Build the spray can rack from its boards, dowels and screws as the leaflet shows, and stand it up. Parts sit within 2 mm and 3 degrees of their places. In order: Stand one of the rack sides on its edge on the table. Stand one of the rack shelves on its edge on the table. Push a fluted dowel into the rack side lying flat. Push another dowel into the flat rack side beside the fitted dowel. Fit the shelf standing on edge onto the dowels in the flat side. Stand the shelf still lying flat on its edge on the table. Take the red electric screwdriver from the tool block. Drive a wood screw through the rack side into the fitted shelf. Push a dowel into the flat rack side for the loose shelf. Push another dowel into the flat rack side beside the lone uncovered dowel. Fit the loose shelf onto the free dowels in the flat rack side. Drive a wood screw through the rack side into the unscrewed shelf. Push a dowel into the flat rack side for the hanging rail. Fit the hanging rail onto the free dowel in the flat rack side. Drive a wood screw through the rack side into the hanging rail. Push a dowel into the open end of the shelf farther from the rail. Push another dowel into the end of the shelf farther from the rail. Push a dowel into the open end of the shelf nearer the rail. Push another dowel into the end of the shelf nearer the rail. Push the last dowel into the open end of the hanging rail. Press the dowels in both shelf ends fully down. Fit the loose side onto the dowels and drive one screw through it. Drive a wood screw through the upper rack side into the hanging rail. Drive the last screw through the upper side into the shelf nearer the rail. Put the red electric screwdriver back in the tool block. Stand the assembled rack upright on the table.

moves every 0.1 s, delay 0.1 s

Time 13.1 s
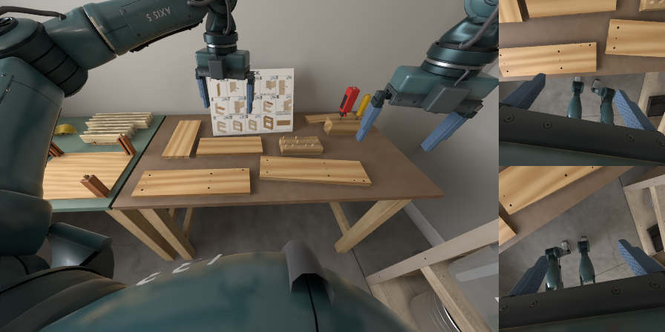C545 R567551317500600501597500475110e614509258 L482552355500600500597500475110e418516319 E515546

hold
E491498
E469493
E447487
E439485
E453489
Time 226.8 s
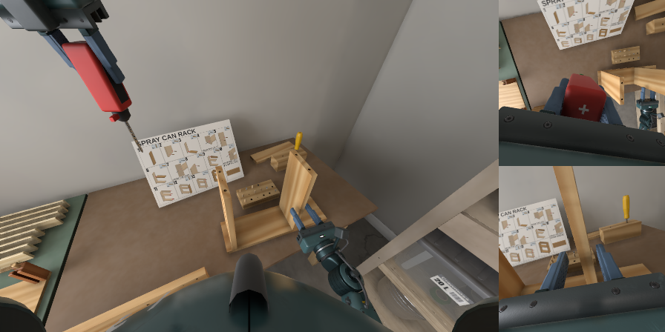C542 R539619328470500595595501530045e563609201 L430522332500597526600500500042e383497267 E500542

L501499500
R500500500500500500474e514499502
R493499486497497494500
R485498466492493487500
R477497455489491482500e590461505
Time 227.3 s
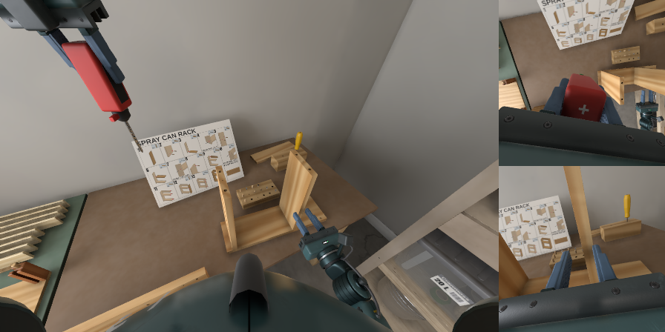C542 R537618324468505595595497532029e571607200 L431521331500597526600500500042e383497266 E500542

R473498453487490480500e584460525
R472503463486491481500
R474508477487493482500
R475514497488495486500
R476519515489498489500
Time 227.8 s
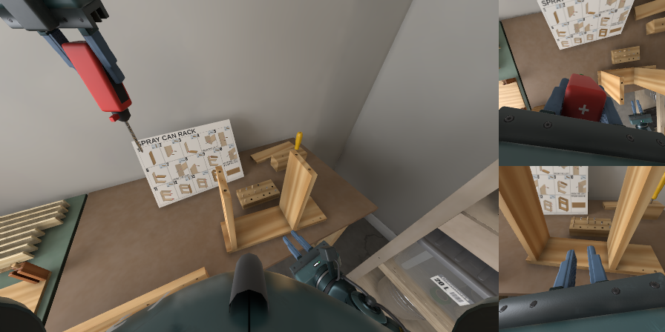C542 R524620306461537584584477549019e605593213 L431521331500597526600500500042e383497266 E500542

R477523531490501492500
R478525540490503494500
R478524544487504495500
R478522545484505495500 L500499500
R477518544481506495500
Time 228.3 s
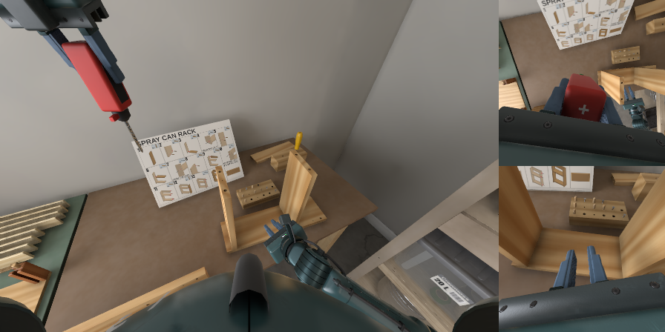C542 R512632324470559575583477551019e592606237 L431521331500597526600500500042e383497266 E500542

R477516542477507495500
R477512541474507495500
R477510540473507495500
R478508537474507495500
R480507533476506495500
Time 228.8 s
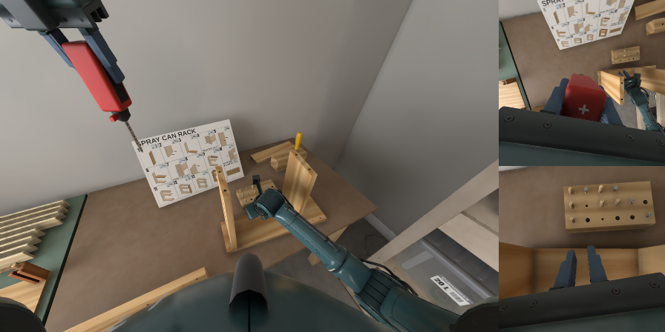C542 R499639345484587546587490548019e566608267 L431521332500597526600500500042e383497266 E500542

R484506527479505496500
R488505521483505497500
R492504515489504498500
R495502509493502499500
R498501505496501499500
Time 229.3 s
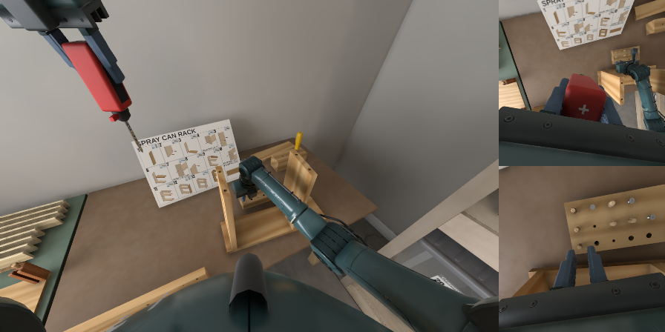C542 R492642357492598517590500543019e542593288 L431521332500597526600500500042e383497266 E500542

hold
hold
hold
hold
R498506501501500500500
R497512501
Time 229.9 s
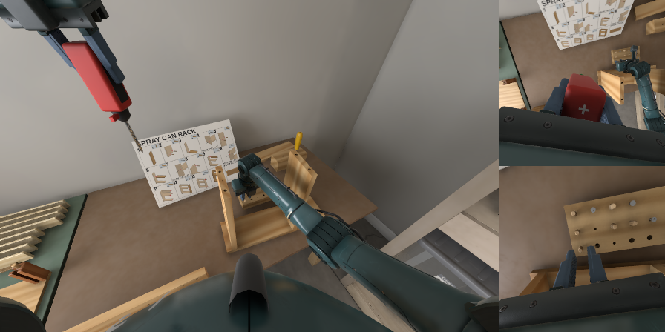C542 R491642357493599515590500543019e541592289 L431521332500597526600500500042e383497266 E500542

R497515500
R499512500
R500507500
hold
hold
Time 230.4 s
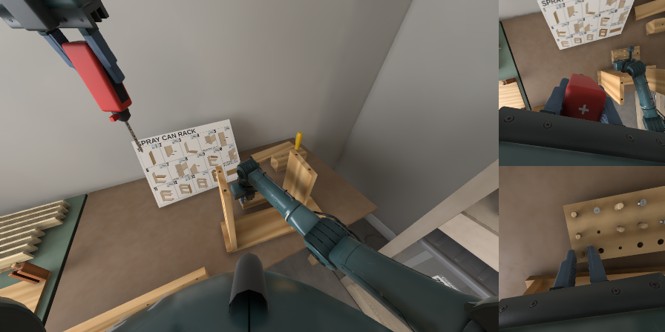C542 R490648358493598516590500543019e540592289 L431521332500597526600500500042e383497266 E500542

R500500500500500500481
hold
hold
hold
hold
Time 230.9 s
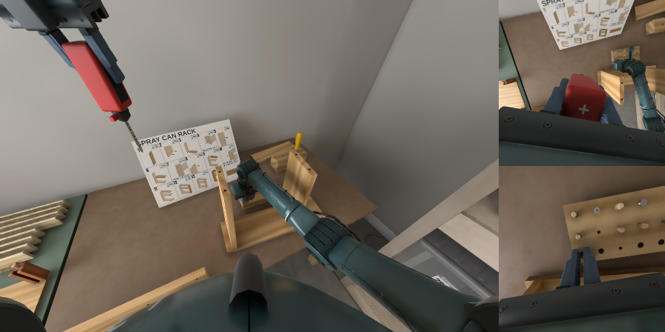C542 R490648358493598516590500543006e539592289 L431521332500597526600500500042e383497266 E500542

hold
R500493500
R501486499
R503480494
R506479486
R513486471
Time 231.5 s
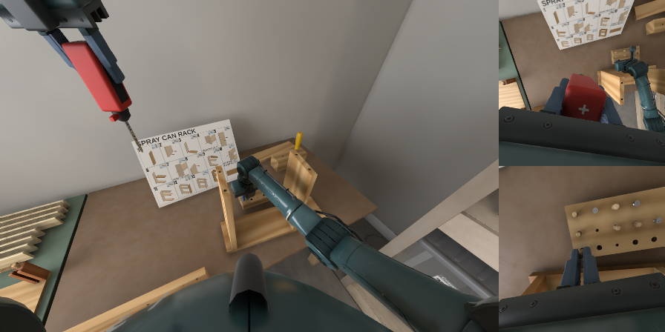C542 R491643357493598516590500543006e541592288 L431521332500597526600500500042e383497266 E500542

R520494457e533527474
R523500449e536528468
R523501448
R523501448499500500500
R524501448
